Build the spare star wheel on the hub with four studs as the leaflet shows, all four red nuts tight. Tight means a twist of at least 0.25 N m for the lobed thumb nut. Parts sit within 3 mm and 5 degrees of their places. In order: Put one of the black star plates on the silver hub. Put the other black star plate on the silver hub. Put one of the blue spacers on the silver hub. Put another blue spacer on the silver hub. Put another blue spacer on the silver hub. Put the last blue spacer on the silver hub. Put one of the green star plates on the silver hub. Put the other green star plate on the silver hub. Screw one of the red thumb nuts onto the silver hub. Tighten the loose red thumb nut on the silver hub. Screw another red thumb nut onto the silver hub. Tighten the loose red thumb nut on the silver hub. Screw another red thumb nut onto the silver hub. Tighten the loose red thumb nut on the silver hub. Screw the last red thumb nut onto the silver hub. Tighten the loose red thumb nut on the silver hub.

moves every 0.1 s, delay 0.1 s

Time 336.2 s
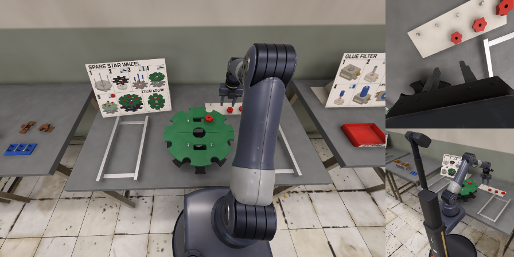C554 R548655405500600499600500510050e542552333 E497554

R521522523501463500500
R517522519500469499500
R513520514500477499500
R507513507501487500500
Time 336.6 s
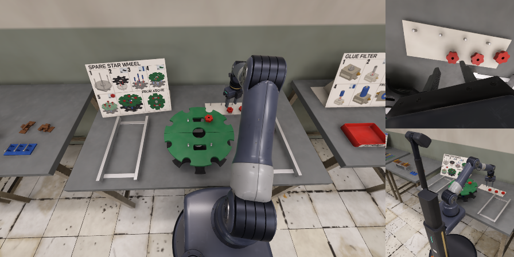C554 R554663413500600499586500551050e546561340 E497554

R503506502501495500500
R500502500
hold
hold
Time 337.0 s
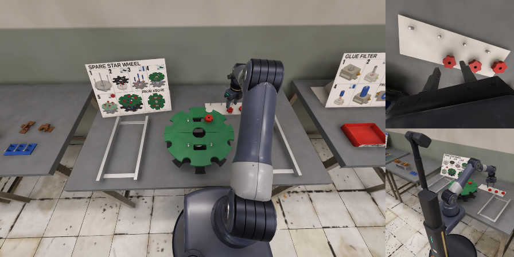C554 R556666415501600500582500558050e547565342 E497554

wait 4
R500506498
R500514498
R500519499
R500519499
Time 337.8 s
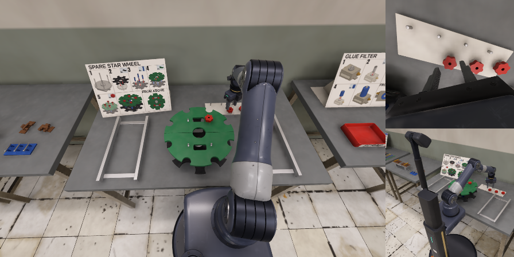C554 R556671414501600500582500558050e547568344 E497554

R500517499
R500512499
R500506499
hold
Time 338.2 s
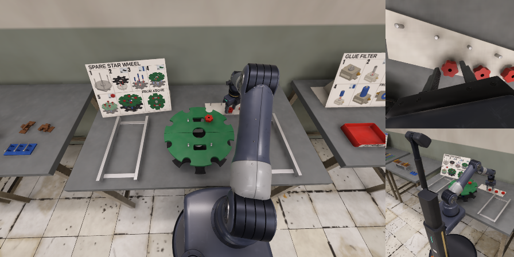C554 R555677414501600500582500558050e547571345 E497554

hold
R500499499500500500460
R500499500500500500460
R501499500500500500460
hold
